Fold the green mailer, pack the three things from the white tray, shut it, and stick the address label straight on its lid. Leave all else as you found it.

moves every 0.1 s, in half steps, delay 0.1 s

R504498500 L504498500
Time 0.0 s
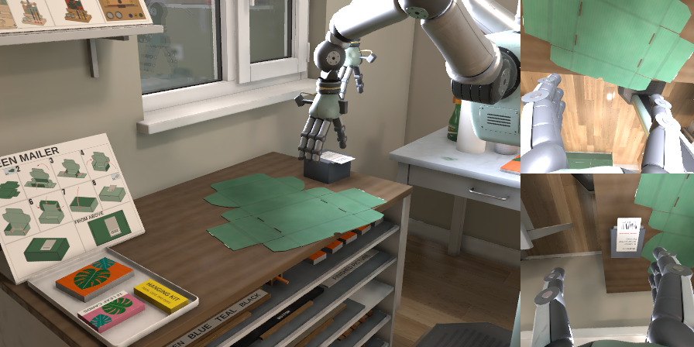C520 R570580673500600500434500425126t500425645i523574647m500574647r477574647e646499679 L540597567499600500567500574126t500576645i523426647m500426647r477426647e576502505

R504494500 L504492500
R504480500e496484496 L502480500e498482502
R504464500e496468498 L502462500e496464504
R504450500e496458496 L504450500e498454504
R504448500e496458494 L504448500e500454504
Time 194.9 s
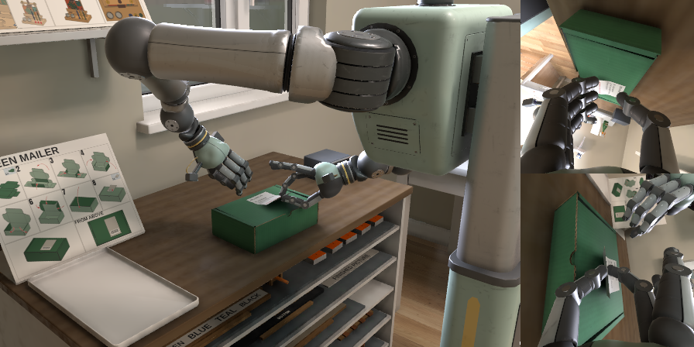C520 R513624558406535499466412533000t500492644i523586642m500505646r477578645e633575608 L482615553555580525430527566027t500523645i523479646m500479646r477478646e449523464

L512506527506496495500
L523512554512494490500
R500498500 L530518569515494487500e507542536
L529518575518492487500e509546535
L528520570518492487500e512550529
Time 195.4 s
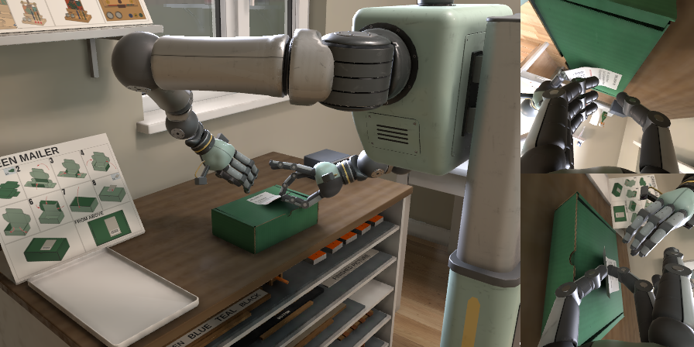C520 R513624558406535499466412533000t500492644i523586642m500505646r477578645e633575608 L487617565560573534430527566027t500523645i523479646m500479646r477478646e450529469

L526518562517492489500
L521514543512494492500
L514512522507496496500
L511516509
L511520504
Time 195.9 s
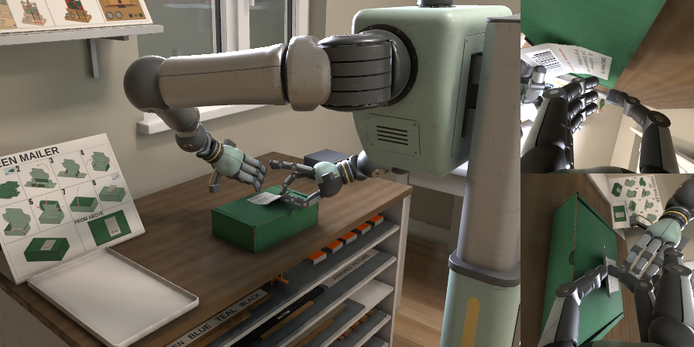C520 R513624558406535499466412533000t500492644i523586642m500505646r477578645e633575608 L492622578563564544428525565027t500523645i523479646m500479646r477478646e452540475

L510524502
Rt500506498i500501500m500489495 L507524499
Rt500502499m500496498 L503524497
Rt500499500m500501500 L502528496
R498492501i500499500 L503530495
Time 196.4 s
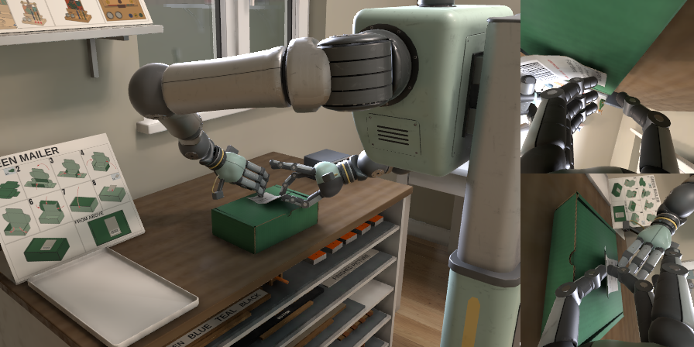C520 R513624558406535499467412533000t500492644i523586642m500506646r477578645e633575608 L494626579563563545428525565027t500523645i523477645m500479646r477478646e453543477

R494486505t500499500m500501500 Li500502502
R495488504t500499500i500502499m500501500 Li500503502
Rt500496500i500503498m500503500
Rt500491500i500508495m500508500r500508496 Li500504503
Rt500488500i500512492m500509500r500514492 Li500505503
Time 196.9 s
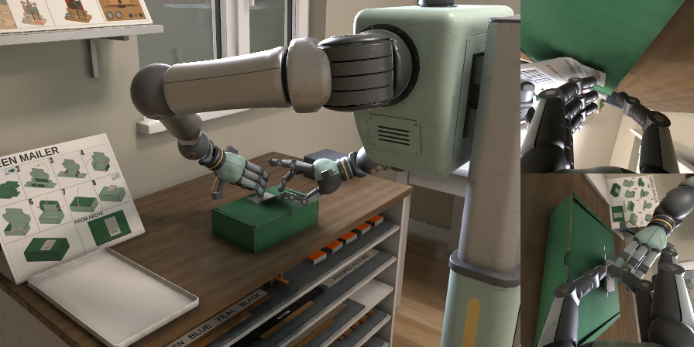C520 R513622559406535499466412533001t500489644i523583643m500508646r477578645e633574609 L493626579564563544429526565027t500523645i523476645m500479646r477478646e454544478

Rt500488501r500519488
Rt500490501i500514490r500513491
R498500501t500493501m500502501r500511492 Li500506502
Ri500507494r500507494
Rr500505496
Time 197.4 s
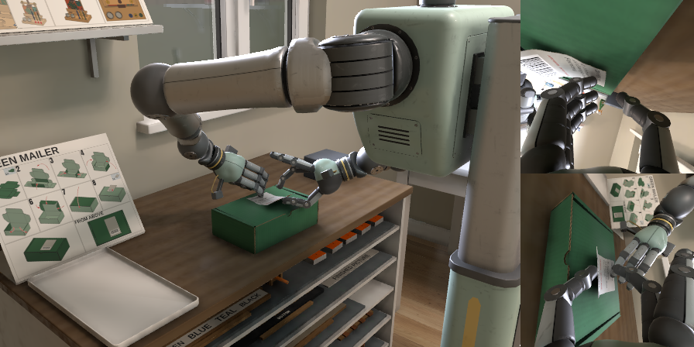C520 R513622559406535499466412533022t500476645i523598634m500516646r477599632e633574609 L493626579564563544429527565027t500523645i523477646m500479646r477478646e454544478

Rt500499500 Li500507502
Rt500501501i500504496r500502499
hold
R500500500495500497500t500502501 Li500507501
R499504498486500486500t500503500i500502498
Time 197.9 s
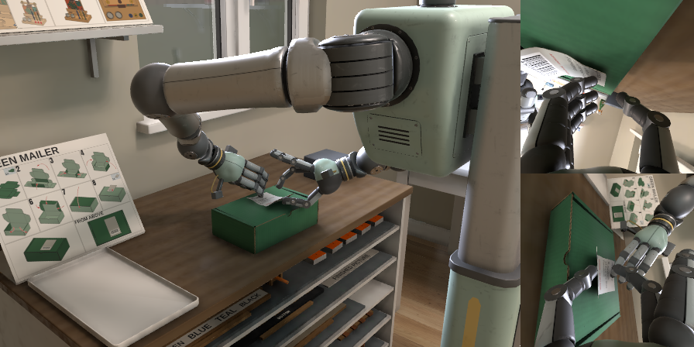C520 R513622559406535498466412533023t500477645i523599632m500517647r477602629e633574609 L493626579564563544429527565027t500523645i523477647m500479646r477478646e454543478

R497506500480500480500r500501499 Li500508501
R497504500479500478500t500502500e487462522
R498504501480500480500t500502500i500502498
R501504502483500483500 Li500508500
R503504500488500486500
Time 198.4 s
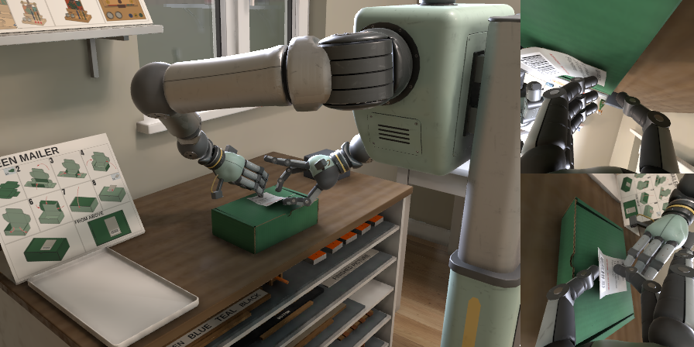C520 R513624559414550491452426548019t500480645i523597634m500517647r477601630e631567613 L493626579564563544429527565027t500523645i523477648m500479646r477478646e454543478

R505502496492500491500i500503498
R508500494493498495500 Li500509499
R512500490493498495500i500504497
R512498490496500495500i500505496
R511498488496500495500t500501500 Li500509500
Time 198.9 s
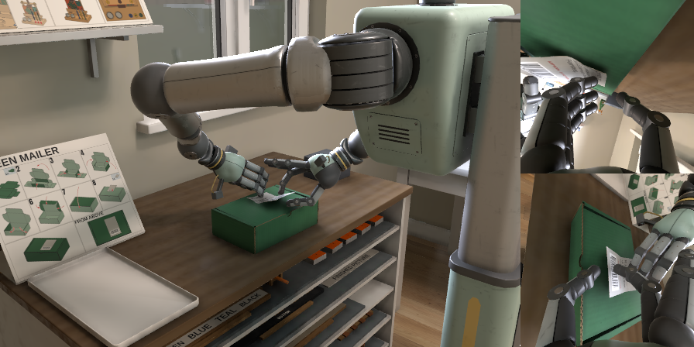C520 R515625557418555487447433553019t500480645i523600632m500517647r477601630e631564615 L493626579564563544429527565027t500523645i523478647m500479646r477478646e454543478

R512498487
R517494483501500502500 Li500509500
R520490480503500503500
R523488481504500505500
R520488483507500505500t500497500m500503500
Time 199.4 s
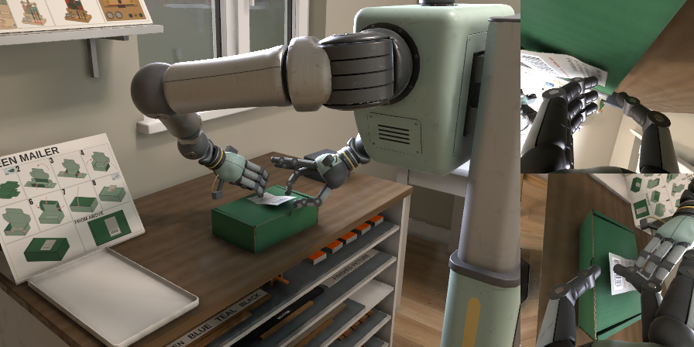C520 R519623553418555487447433552018t500481645i523603629m500517647r477601630e634564614 L493626579564563544429527565027t500523645i523478647m500479646r477478646e454543478

R514492488505500503500t500494500m500507500
R512494498505496503500t500490500m500510500
R513494510510490505500m500509500 Li500510499
R519492526518482509500
R529486546529470515500
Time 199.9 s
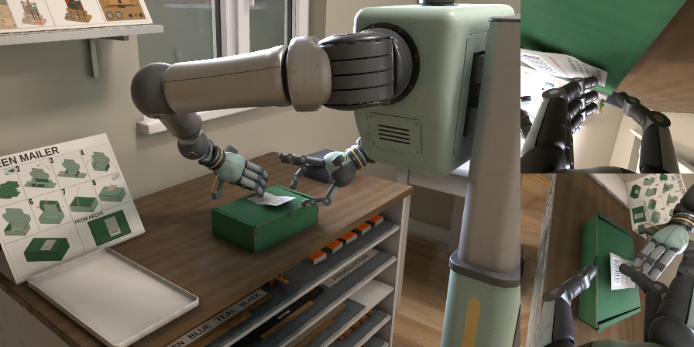C520 R523621552416552487448427544036t500473645i523603629m500526647r477601630e638564612 L493626579564563544429527565027t500523645i523478646m500479646r477478646e454543478

R536484561537462519500 Li500510500
R539484564540460519500
R539482567540460519500 Li500510500
R537482565538458517500
R536482564538460517500
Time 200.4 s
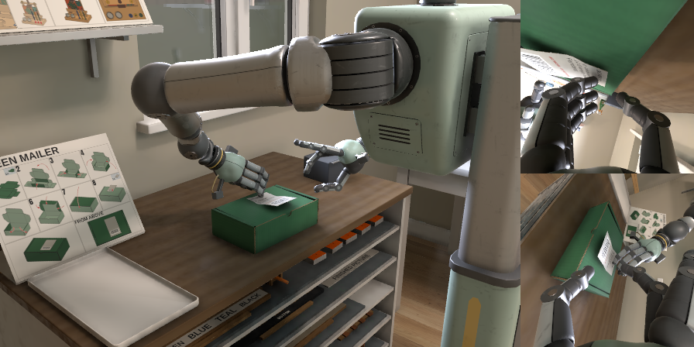C520 R534616568415545474454411497039t500471645i523603629m500528647r477601630e654546611 L494626579564563544429527565027t500523645i523478646m500479646r477478646e454543478

R534482558536464517500 Li500511500
R525488542526474512500
R510494521512486505500
hold
hold
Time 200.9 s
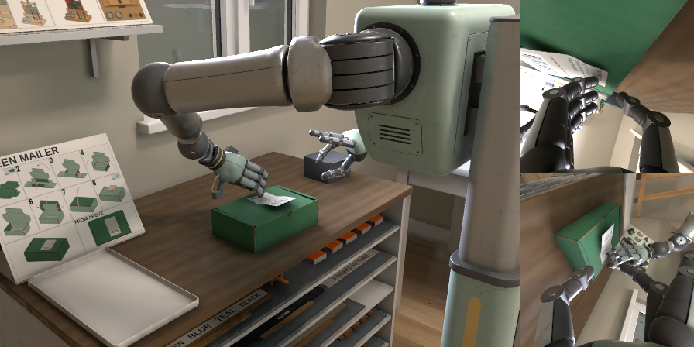C520 R540613579418544464468411466039t500471645i523603629m500528647r477601630e662537607 L494626579564563544429527565027t500523645i523478647m500479646r477478646e454543478

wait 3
R499502498
Li500511499
hold
hold
R509484523502500493500 L503512495
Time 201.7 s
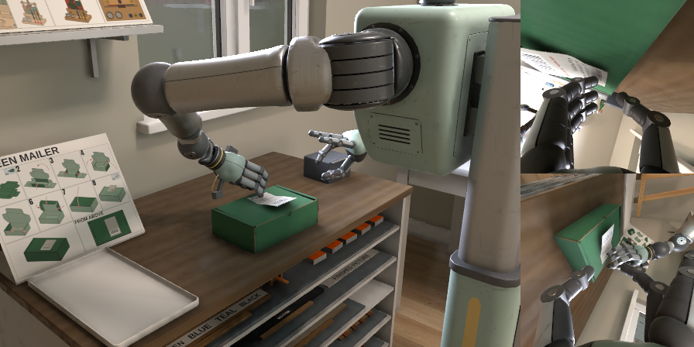C520 R540613579418544464468411466039t500471645i523603629m500528647r477601630e662537607 L494626579564563543429527565027t500523645i523478647m500479646r477478646e454543478

R520468551505498485500 L503496495i500511499
R527454572509496479500 L503490495
R533448579512496477500 L505488493503500503500
R531450571510496478500 L510490487498502504500i500498500
R524460553509496482500 L514492480494502508500i500492500
